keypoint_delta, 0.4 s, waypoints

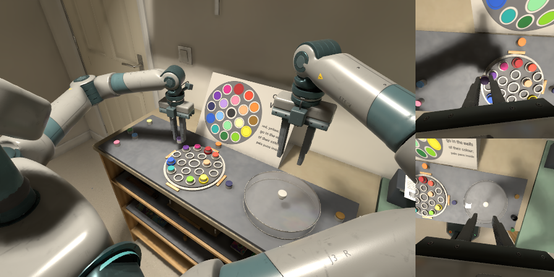R 218 416 467, 0 100 0, 81 0 -58, 44. L -123 572 761, 0 100 0, 91 0 -42, 25. Base. Camera 664, -1 61 80, 100 1 0

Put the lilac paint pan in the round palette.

R501500499499500501499500501 L540515449479500511523500488 B500500500
